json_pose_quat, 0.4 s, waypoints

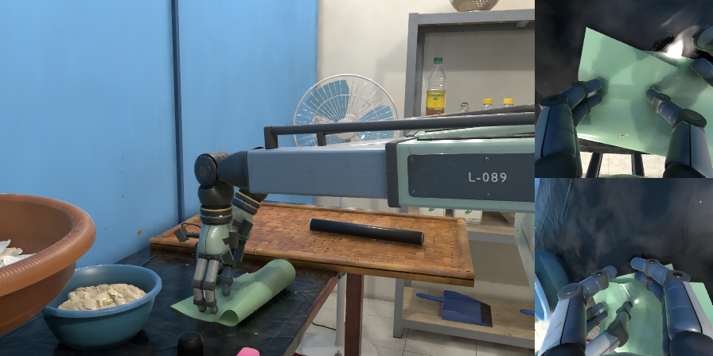R 731 -85 29, 37 37 -85, -41 -76 -50, 22, tips 0 -19 146, 12 18 146, -12 23 148. L 670 -3 17, 0 1 -100, 2 -100 -1, 61, tips 0 40 146, 12 -38 147, -12 -38 146. Camera 256 807 415, 35 -92 -18, -93 -36 0
{"right": {"position": [0.731, -0.085, 0.029], "rotation": [0.234, -0.928, 0.255, -0.135], "gripper": 0.022, "thumb": [0.000, -0.019, 0.146], "index": [0.012, 0.018, 0.146], "middle": [-0.012, 0.023, 0.148]}, "left": {"position": [0.670, -0.003, 0.017], "rotation": [0.006, -1.000, -0.011, 0.000], "gripper": 0.061, "thumb": [0.000, 0.040, 0.146], "index": [0.012, -0.038, 0.147], "middle": [-0.012, -0.038, 0.146]}}

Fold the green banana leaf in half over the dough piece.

{"right": {"position": [0.735, -0.065, 0.035], "rotation": [0.252, -0.950, 0.150, -0.111], "gripper": 0.028, "middle": [-0.012, 0.033, 0.150]}, "left": {"position": [0.670, -0.003, 0.013], "rotation": [0.012, -1.000, -0.011, 0.001], "gripper": 0.062, "thumb": [0.000, 0.040, 0.145], "index": [0.012, -0.039, 0.147], "middle": [-0.012, -0.039, 0.147]}}
